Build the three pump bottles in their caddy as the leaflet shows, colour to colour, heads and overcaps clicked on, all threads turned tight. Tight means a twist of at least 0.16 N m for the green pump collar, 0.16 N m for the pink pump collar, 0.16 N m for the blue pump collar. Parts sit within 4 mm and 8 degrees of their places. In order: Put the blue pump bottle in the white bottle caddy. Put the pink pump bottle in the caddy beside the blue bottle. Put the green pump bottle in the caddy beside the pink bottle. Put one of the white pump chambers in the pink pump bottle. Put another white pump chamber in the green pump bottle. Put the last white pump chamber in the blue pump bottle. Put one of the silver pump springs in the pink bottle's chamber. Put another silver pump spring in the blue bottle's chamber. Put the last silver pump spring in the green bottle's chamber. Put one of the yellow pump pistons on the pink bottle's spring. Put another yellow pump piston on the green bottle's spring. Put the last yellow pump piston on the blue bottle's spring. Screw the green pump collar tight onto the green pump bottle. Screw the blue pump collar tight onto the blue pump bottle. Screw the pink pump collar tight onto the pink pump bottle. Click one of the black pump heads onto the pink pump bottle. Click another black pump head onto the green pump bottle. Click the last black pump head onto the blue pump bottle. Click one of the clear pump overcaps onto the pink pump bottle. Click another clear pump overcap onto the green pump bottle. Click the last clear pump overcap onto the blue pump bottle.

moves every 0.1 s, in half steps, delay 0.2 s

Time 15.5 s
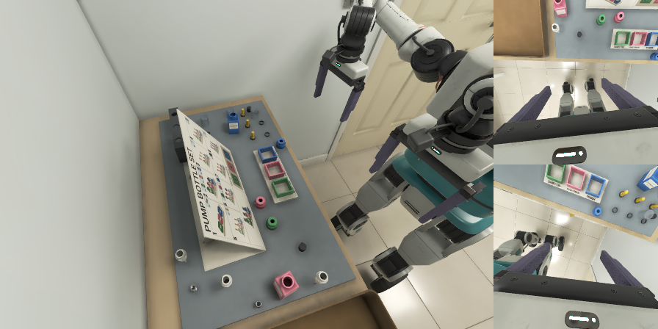C554 R568630405500600500455500589128e599572472 L582613313500600500455500589128e629549254

hold
R496500500
R484504497496496500500
R461510490492492500500e480530497
R437518486490486503500e463550492
R417530483490482503500e451558485
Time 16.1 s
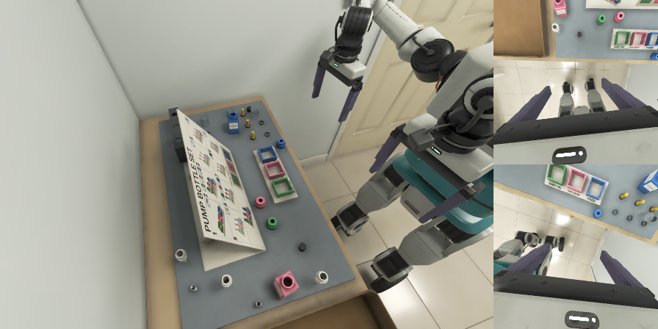C554 R564630404500600497452502588128e597575472 L582613313500600500455500589128e629549254

R407542482490478503500
R400554478494472502500e440566468 Le500500500
R400566476498470504500e437566458
R406570474504468506500e439556452
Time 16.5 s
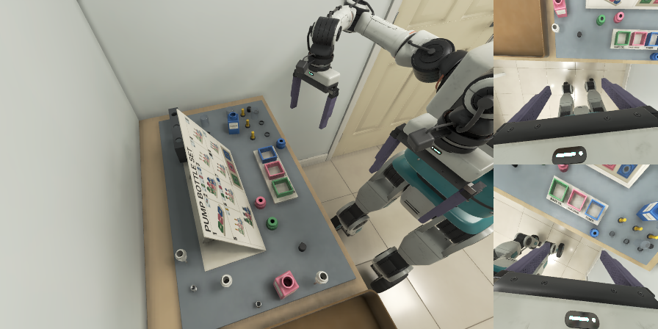C554 R542641399501600490435508576128e585589467 L582613313500600500455500589128e629549254

R420572477510468503500e440548444
R435562478512470503500e451536449
R451550483510476503500e463524458
R467532488508482503500e476518469
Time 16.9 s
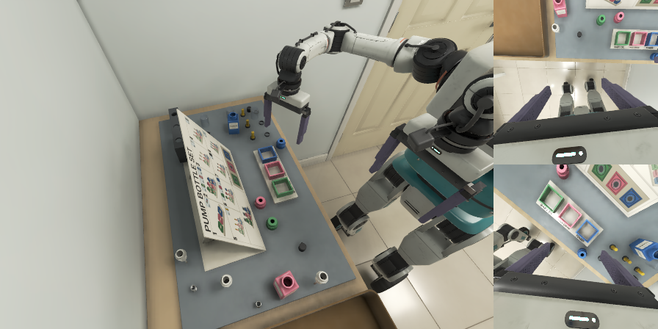C554 R527654394502600496421504561128e572600455 L582613313500600500455500589128e629548254

R484516495e489504487
R494506498502498502500e498498498
hold
hold
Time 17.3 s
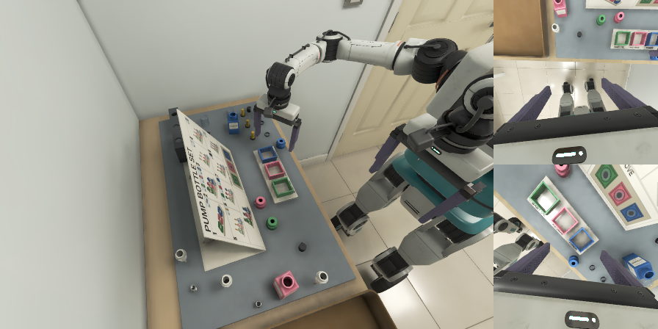C554 R523659393500600500416500555128e569602451 L582613313500600500455500589128e629549254

R501494482498500502460 L502522500
R501488458498500502460 L506548500
R501480424496500502460 L510580499
R502476398494502504500 L512604499
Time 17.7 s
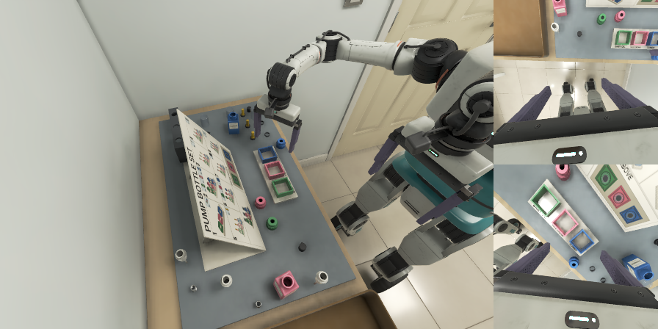C554 R523657386499600499416500555128e567602448 L583620313500600500455500589128e628551253

R503472388494502504500 L512602499e487538489
R503470386494502504460 L510584499e490528495
R503470386494502504462 L508558502
R505470385492502504500 L504536502
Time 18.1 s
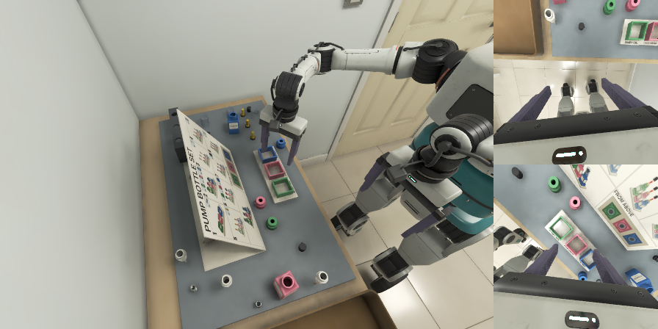C554 R523652365496600495417500556067e558605432 L585639313500600500455500589128e625559250

R505472385492500504500e471476418 L502516500
R503472386492500504500e475468417
R501470386492502504500
R503470386492502504500
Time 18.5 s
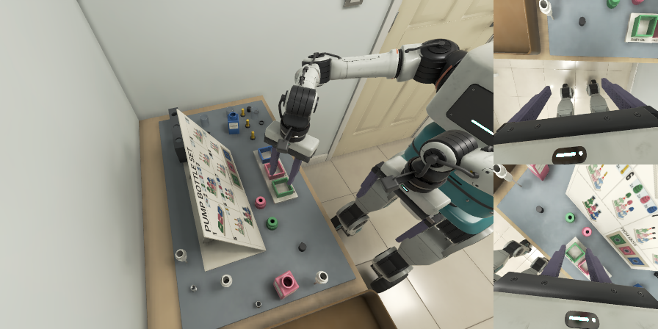C554 R524645340493599491418500557050e552602413 L586644313500600500455500589128e624561250

R503470386492502504500
R503470386492502504500 L500500500
R503470388494502506500
R503470386494502506500
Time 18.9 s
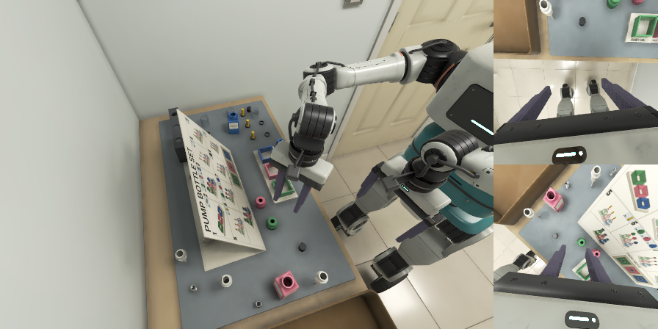C554 R525638311490598486419500558050e551598392 L586644313500600500455500589128e624561250

R503470386492502506500
R503472390492500506500
R502476404492500504500
R499480420494502504500
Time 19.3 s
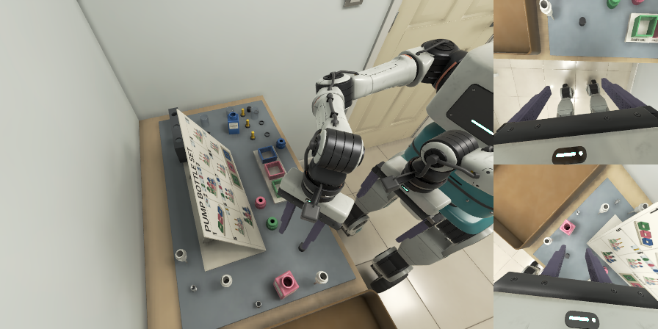C554 R526632287486597482419500559050e557590369 L586644313500600500455500589128e624561250

R499486446
R500490468496500504500
R497496486
hold
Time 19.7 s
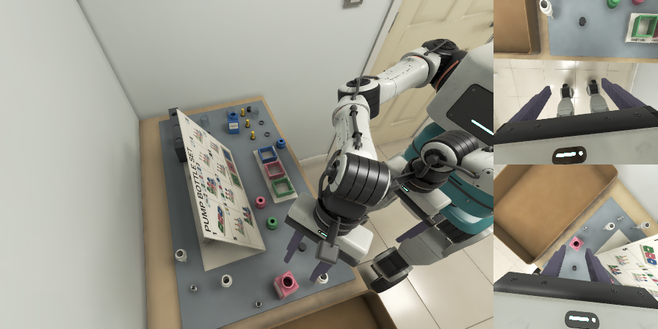C554 R527629276484597480420499559050e564585357 L586644313500600500455500589128e624561250

hold
R500500500
hold
B500500495
B500500485
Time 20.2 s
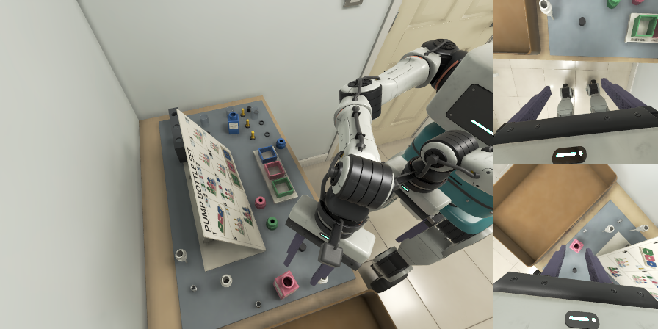C554 R526629276484596479420499560050e564585357 L586644313500600500455500589128e624561250

B500500474
R498500502 L498500502 B500500465
R498500502 B500500456
R498500502 B500500447
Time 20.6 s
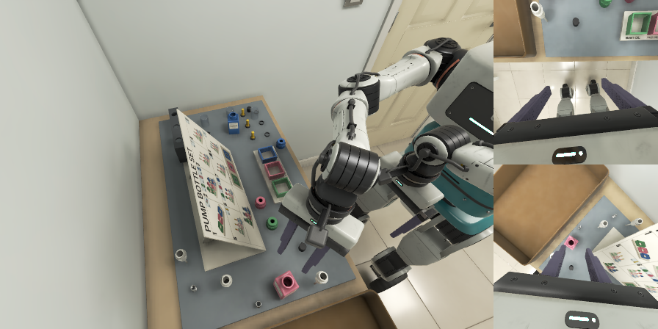C554 R521629286482596480424499565050e564585364 L583644319500600500461500592128e617561253

L500500502 B500500439
R500500502 B500500433
R501500502 B500500428
B500500425
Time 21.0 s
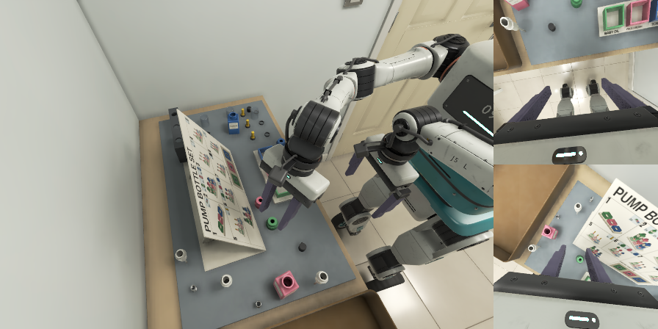C554 R511629314479596484437499578050e568585383 L578644334500600500478500598128e599561264

B500500423
B500500421
B500500421
R501500502 B500500423
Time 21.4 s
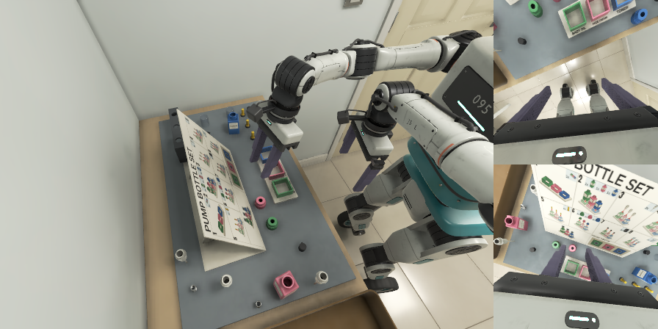C554 R506629352476596489457500590050e577585405 L576644356500600500502500600128e580561282

B500500427
L500500500 B500500432
B500500438
R500500497 B500500444
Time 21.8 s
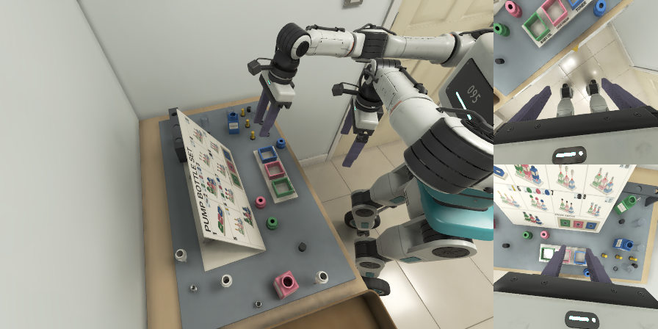C554 R511629392474596495481500598050e591586424 L579644378500600500527500596128e566561303

B500500452
B500500462
R498500499 B500500471
L500500497 B500500481
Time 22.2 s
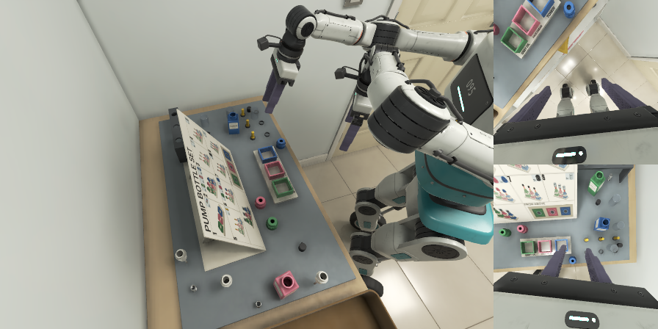C554 R517629412474596499494500600050e603585434 L584644390500600500540500592128e560561319

R500500497 B500500492
B506500499
R499500497 L498500499 B520500500
B535500500
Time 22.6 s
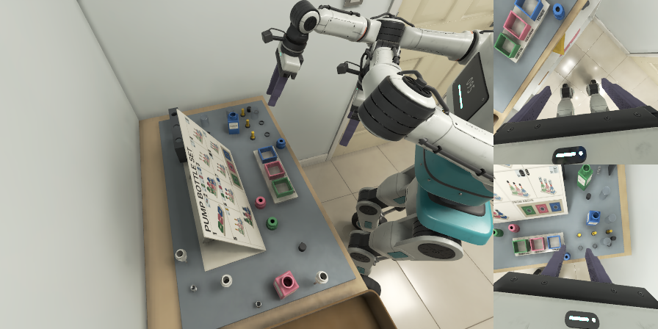C554 R518628416473596500497499600050e605585437 L583644392499600500542500591128e558561323

B547500500
B554500499
B555500499
B550500499
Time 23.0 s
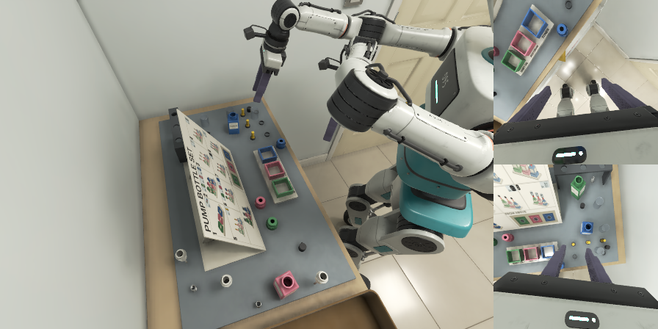C554 R501629424474596500497499600050e588585444 L566644399500600500542500591128e541561331

B541500500
B528500500
R504496498500500500500
hold
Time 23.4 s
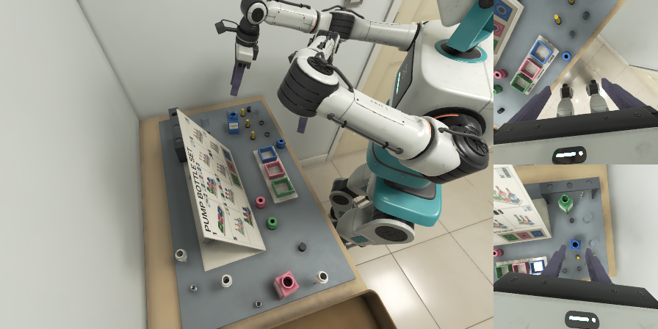C554 R483630432474597500497500600050e571585452 L548644408500600500542500591128e524561338

R504494498
hold
R496504502
hold
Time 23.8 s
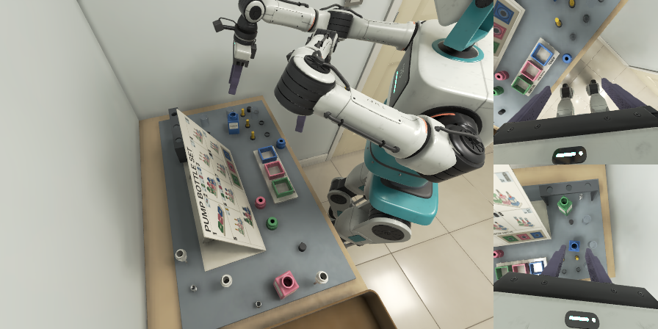C554 R484629431474597500497500600050e571585452 L550644407500600500542500591128e524561338

hold
E501500
E516501
E543502
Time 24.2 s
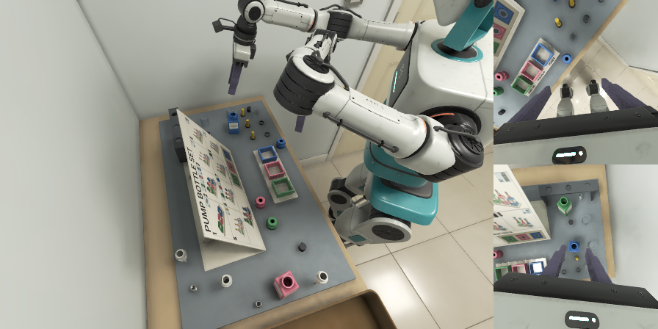C554 R484629432474597500497500600050e571585452 L550644407500600500542500591128e524561338

E577503
E605505
E621506
E619506
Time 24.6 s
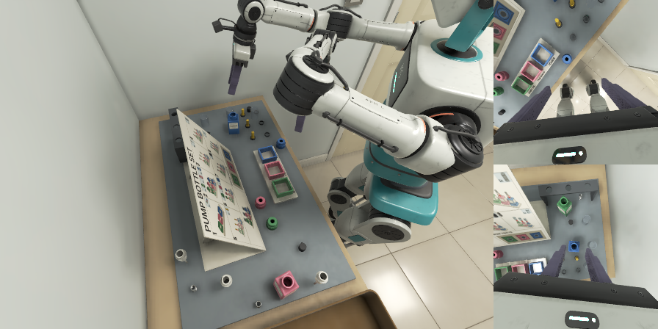C554 R484629432474597500497500600050e571585452 L550644407500600500542500591128e524561338

E600504
E566503
hold
hold
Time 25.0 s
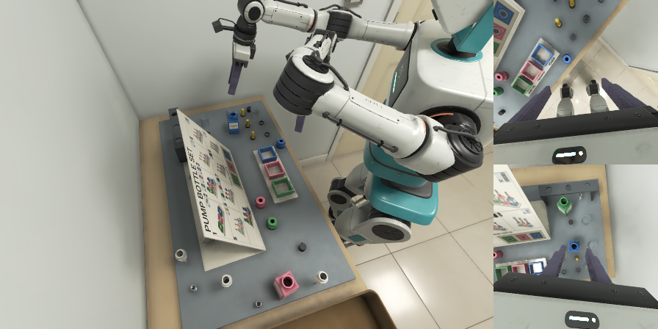C554 R484629432474597500497500600050e571585452 L550644407500600500542500591128e524561338

hold
hold
hold
hold
R498534498
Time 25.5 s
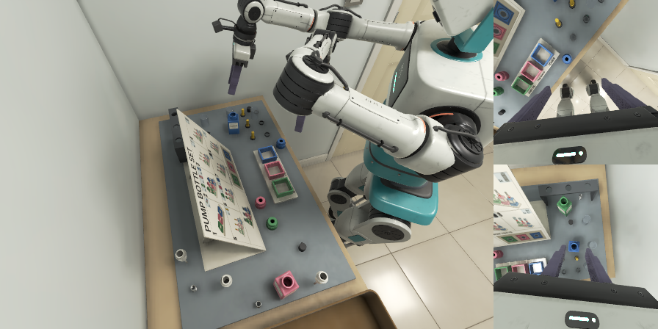C554 R484629432474597500497500600050e571585452 L550644407500600500542500591128e524561338

R496568499
R496582499
R496578499
R498578498498498500500
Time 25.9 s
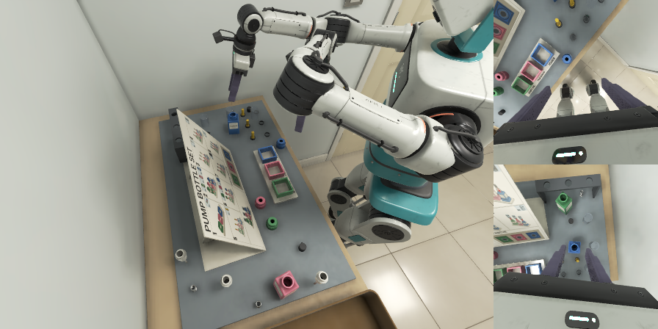C554 R483643431474597500497500600050e571592452 L550644407500600500542500591128e524561338

R498576500
R498564500
R500548498
R500532498
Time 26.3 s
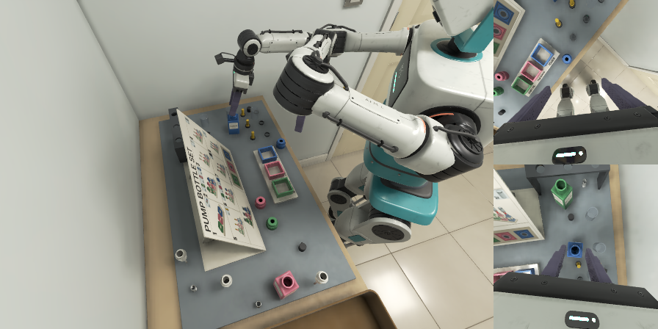C554 R483657431474597499496500600050e572601452 L550644407500600500542500591128e524561338

R500520500500500500473
hold
R500502500
hold
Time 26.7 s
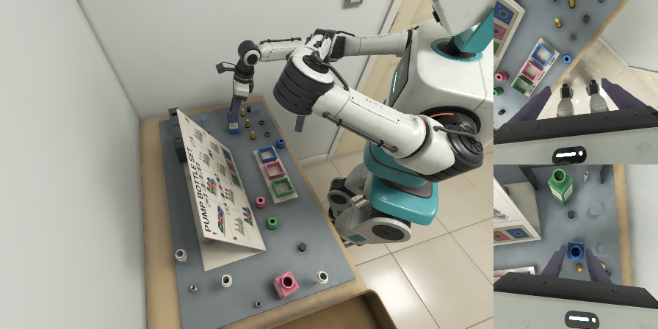C554 R483662431474597499496500600050e572603452 L550644407500600500542500591128e524561338

hold
hold
R500496500
R500478500
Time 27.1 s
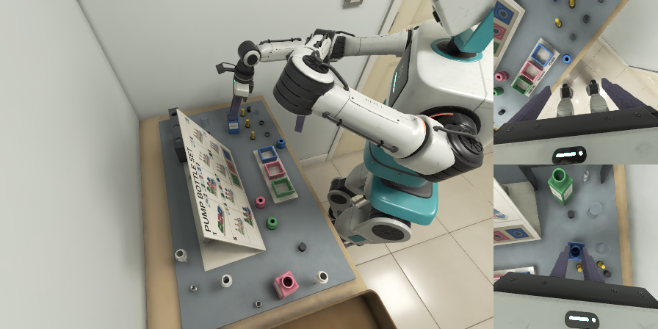C554 R483662431474597499496500600029e572603452 L550644407500600500542500591128e524561338

R507456503500492500500
R537434511500458500500e521478563
R569422521500422500500e539484596
R592420531500404500500
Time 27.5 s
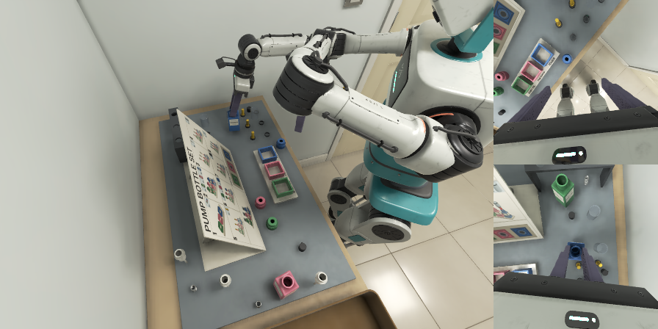C554 R486653432474597496483500599029e574600458 L550644407500600500542500591128e524561338

R602426533500400498500
R607430534500400498500
R609434538500398498500
R610434540502398498500e546454556
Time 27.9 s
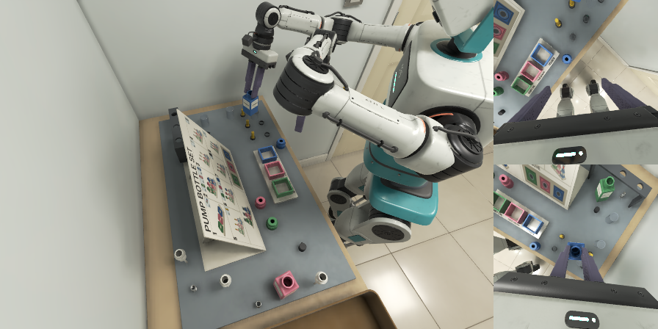C554 R507637439483596480422499562029e585598477 L550644407500600500542500591128e524561338

R610434540502398498500e550424557
R612434541500398498500e555410550 Le500500502
R614436543500398498500e559408541
R613438545500400498500e561410531
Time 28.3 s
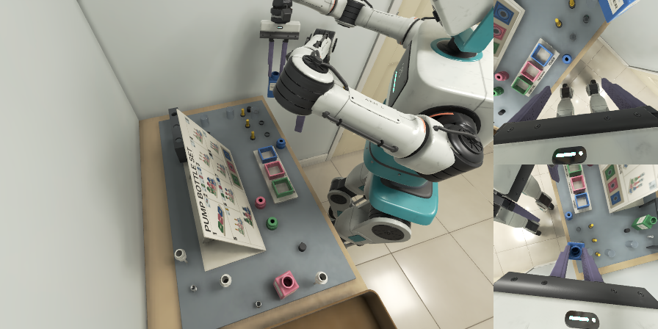C554 R534621449504597475402499481029e596584489 L550644407500600500542500591128e524561338

R609442546500402498500e563414522
R598452542500414498500e558428515
R582464535500430498500e555444512
R556484526500450498500e540462506
